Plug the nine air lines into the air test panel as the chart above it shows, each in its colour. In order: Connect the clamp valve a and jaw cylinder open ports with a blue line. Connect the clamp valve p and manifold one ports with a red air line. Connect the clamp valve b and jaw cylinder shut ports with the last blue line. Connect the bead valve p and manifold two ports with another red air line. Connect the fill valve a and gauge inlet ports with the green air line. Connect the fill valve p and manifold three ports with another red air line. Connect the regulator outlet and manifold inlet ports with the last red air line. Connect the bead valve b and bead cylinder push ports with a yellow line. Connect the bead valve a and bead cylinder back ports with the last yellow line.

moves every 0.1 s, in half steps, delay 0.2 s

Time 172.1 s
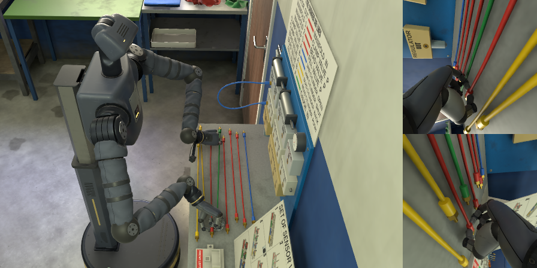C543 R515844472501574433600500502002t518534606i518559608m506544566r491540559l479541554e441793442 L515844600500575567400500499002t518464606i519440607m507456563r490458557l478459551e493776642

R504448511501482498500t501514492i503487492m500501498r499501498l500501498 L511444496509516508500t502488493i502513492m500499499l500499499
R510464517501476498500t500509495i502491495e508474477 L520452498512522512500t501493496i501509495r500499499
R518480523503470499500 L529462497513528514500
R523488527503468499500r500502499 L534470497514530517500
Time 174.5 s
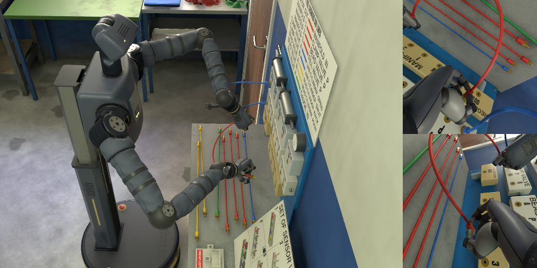C543 R559821531566575499518485597002t517534606i518558608m506545562r490543556l478542551e480768446 L558797594558545568482425564001t517464605i518441607m507455563r490457555l478458551e503726645

R537488546503478499500 L537466501510520511500
R524490526501488498500 L524478500506514507500t503483490i504517488
R509494508t503519489i504482487 Lt502488494i503514492m500500499
R497500501501498503500t502514493i503485491r500501499 L500498500t502492497i502510495
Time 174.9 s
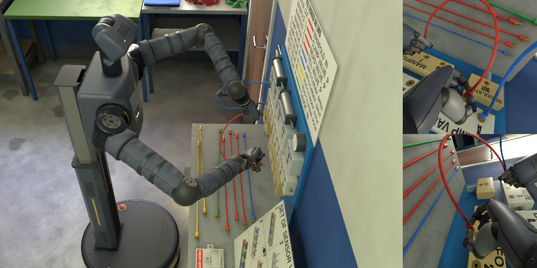C543 R568818543566574513499484599002t517534606i518558608m506545562r490543556l478542551e495750457 L568789594565545561501419559001t517464605i518441607m507455563r490457555l478458551e503722643

Rt502510496i502489494m500501499 Li502509495
Rt502509496i502490494
hold
Rt501510495m500500501
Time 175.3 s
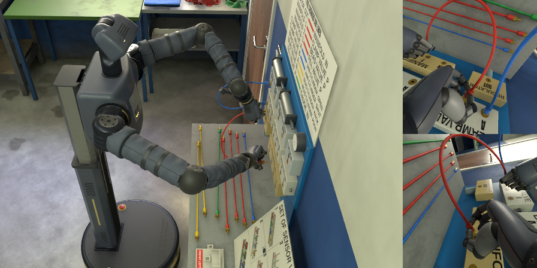C543 R568818543566574514498483599003t517534607i518558608m506545562r490544555l478542551e496746458 L568789594566545560502419558002t518465606i519441608m507455562r490457555l478458551e503722643

hold
hold
R500500500
hold
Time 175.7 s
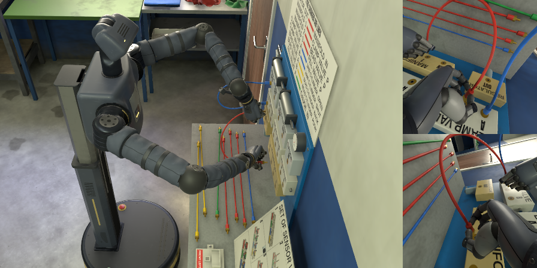C543 R568818543566574514498483599003t518534607i519558608m506546563r490544555l478542551e496746458 L568789594566545560502419558002t518465606i519441608m507455562r490457555l478458551e503722643

R502498501 L503500503501496503500
R506496501 L508502506501486509500
R511496500 L513504506499484513500
R513498499 L513502501499490508500
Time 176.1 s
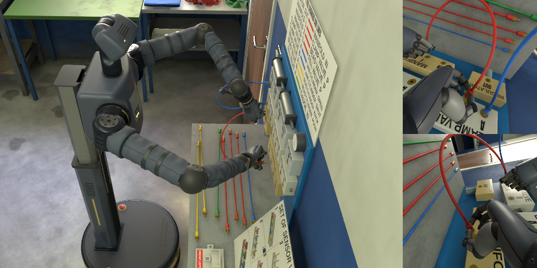C543 R569818544565574514498483599003t518534607i519558608m506546563r490544555l478542551e497745459 L569789595563546562502419558002t518465606i519441608m507455562r490457555l478458551e504722642

R512500498 L511498500
R509498499 L509496499
R506498501 L507498499
R508498501 L508498497
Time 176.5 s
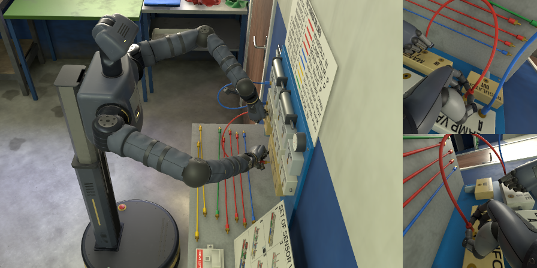C543 R571818543565574514498483599003t518534607i519558608m506546563r490544555l478542551e499741462 L571789596557549566502419559002t518465606i519441608m507455562r490457555l478458551e505723640

R509498499 L508498497
R507500499 L510498498t500491496i502510494m500500501
R504502506502500496500t501509496r500499501 L511498500502504496500t500490495i502511493
R503502508502500490500t500508497i501491495 L509496499501508492500t500488494i502512492
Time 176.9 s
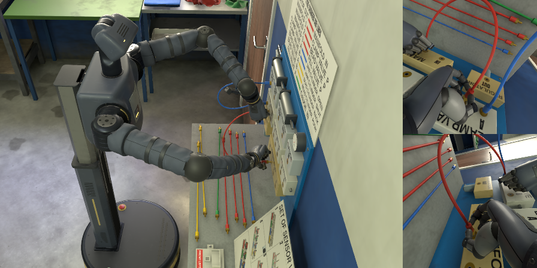C543 R573817543566574514498483599003t518534607i519558608m506546563r490544555l478542551e500738465 L572789595557549566502419559002t519465606i519441607m507455562r490457555l478458551e505723638

R503500499502502486500i501492495 L508494497500514489500t499487493i501513492
R503496493499502487500t499510496i502491495 L506494496499518487500t499485492i501515491
R503496493500502489500t499508496i502493496 L506496496499520487500t499483491i499516490
R503498497500502489500t500509495i502492495 L505496498498518488500
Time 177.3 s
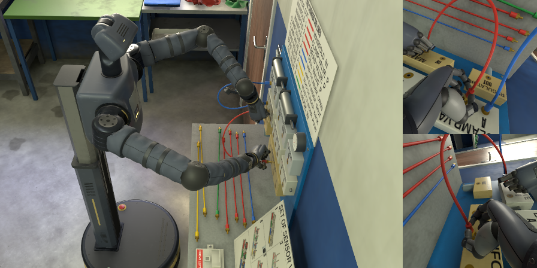C543 R573817544571569514498482598003t519533607i518558608m506546563r490543556l478542551e495753458 L573788595564546562502419558001t520465606i523442607m507455563r490457555l478458551e504723642

R503500497499502491500t500508496 L507494499498514488500t501484491e491490516
R505500498500502489500t499507497i500493496 L508494497500512489500i502516490
R505498498501502492500t500508496 L509494495499510491500
R503500497t499510495i501491495 Lt501485492
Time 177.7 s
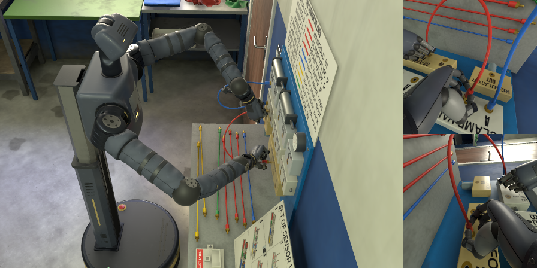C543 R574816543576564513498483599003t519533607i519558608m506546563r490543556l478542551e490763456 L573788594574540553502419559001t519464606i520441607m507455563r490457555l478458551e502722645

R503500497501500498500t500512494i502489494
Rt501513493i503488492
R503502499t501515492i503486491
Rt501516491i503485490 Lt501486493i503515490
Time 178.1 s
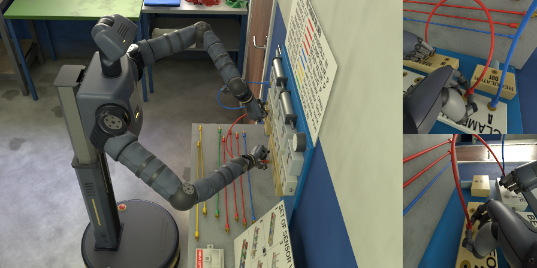C543 R574816543578561513498483598003t518534607i518558608m506546563r490543556l478542551e489766456 L574787593577538550501419559001t519464605i519442607m507455563r490457555l478458551e502722646

Rt501514493i501486492
Rt501512494i501488493
Rt501514493i502487492
Rt501515492i503486491
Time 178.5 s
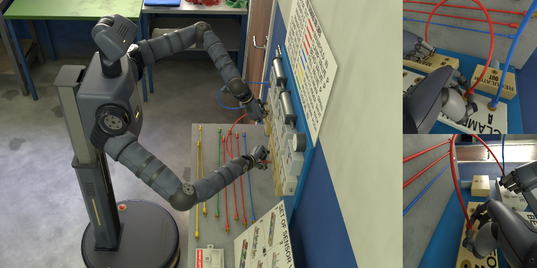C543 R574816543578561513498482598003t518534607i518558608m506546563r490543556l478542551e489766456 L574787593577538550501419559001t519464605i519442607m507455563r490457555l478458551e502722646

Ri503485491
hold
Rt502515492
hold
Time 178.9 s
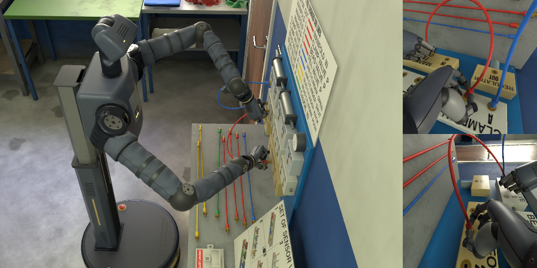C543 R574816543578561513498482598003t517534607i519558608m506546563r490543556l478542551e489766456 L574787593577538551501419559001t519464605i519442607m507455563r490457555l478458551e502722646

hold
hold
hold
hold
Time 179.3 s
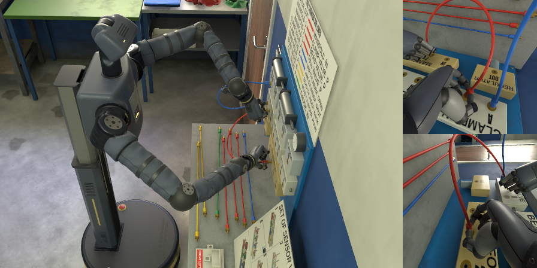C543 R574816543578561513498482598003t517534607i519558608m506546563r490543556l478542551e489766456 L574787593577538551501419559001t519464605i519442607m507455563r490457555l478458551e502722646

R504498500 L495500502t500484492i503517489
R506498501t502514493i502486491 L487500501t501483491i504518488
R509498499 L482500501t500484492i503517489
R509498499 L485500500t500488494i502514491m500500499
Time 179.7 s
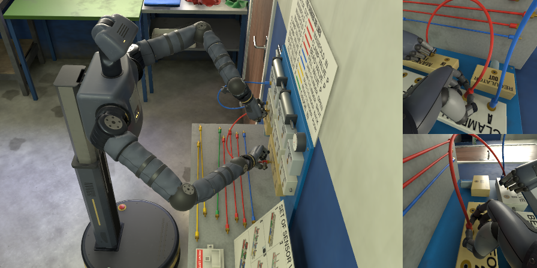C543 R574816543578561513498482598003t518534607i519558608m506546563r490543556l478542551e489765456 L572787593577538551501419559001t518464605i519441607m507455563r490457555l478458551e502722647

L491502501t500493497i502510494
R504500500
hold
L500500500
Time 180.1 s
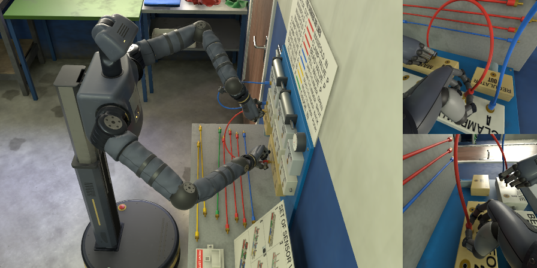C543 R575816543578561513498482598003t518534607i520558608m506546563r490543556l478542551e489764456 L570787593577538551501419559002t517465606i519442607m507455562r490457555l478458551e501722647

hold
hold
hold
hold
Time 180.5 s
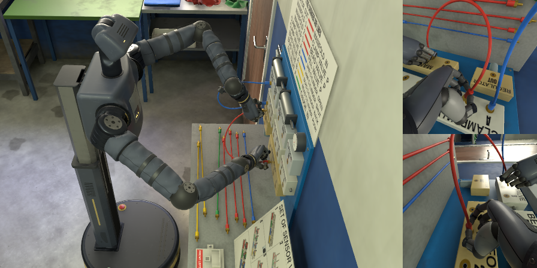C543 R575816543578561513498482598003t518534607i520558608m506546563r490543556l478542551e490764456 L570787593577538551501419559002t517465606i518442607m507455562r490457555l478458551e501722647

hold
hold
hold
hold
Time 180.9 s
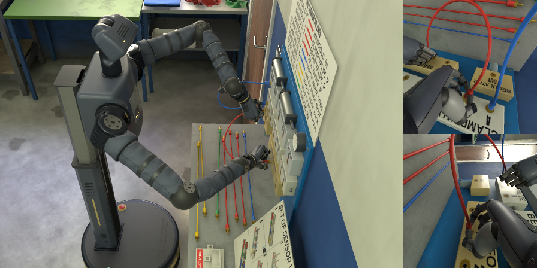C543 R575816543578561513498482598003t518534607i520558608m506546563r490543556l478542551e490764456 L570787593577538551501419559002t517465606i518442607m507455562r490457555l478458551e501722647

hold
hold
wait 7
L501502503500496504500
L503502503501490507500
